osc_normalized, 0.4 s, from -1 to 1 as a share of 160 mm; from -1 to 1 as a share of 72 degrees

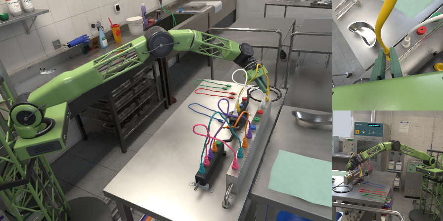R 1210 -170 152, 21 -74 -64, -96 -28 0, 12. Base. Camera 510 -1183 829, 14 84 -53, 96 -24 -12

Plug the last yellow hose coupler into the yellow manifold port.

[-0.002, 0.014, -0.043, 0.000, 0.000, 0.000, 1.00, 0.000, 0.000, 0.000]
